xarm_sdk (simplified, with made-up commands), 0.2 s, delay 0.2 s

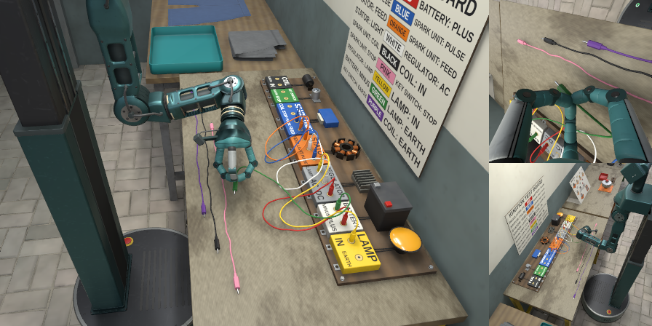R 331 -181 80, 0 -50 -87, 21 85 -49, 1, tips 0 -5 133, 9 5 137, -9 5 137. Base. Camera 233 -894 755, 13 75 -65, 99 -14 3
arm.set_servo_cartesian([330.5, -181.4, 80.5, -150.7, 6.2, 169.5])
arm.set_gripper_position(6)
arm.move_thumb(0.0, -5.4, 133.0)
arm.move_index(9.2, 5.3, 137.0)
arm.move_middle(-8.9, 5.2, 137.3)
base.move(0.0, 0.0, 0.0)

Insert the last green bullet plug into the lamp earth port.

arm.set_servo_cartesian([358.6, -207.8, 120.3, -160.4, 15.2, 155.9])
arm.set_gripper_position(0)
arm.move_thumb(0.0, 2.6, 128.0)
arm.move_index(-8.8, -4.7, 121.1)
arm.move_middle(9.1, -4.8, 121.3)
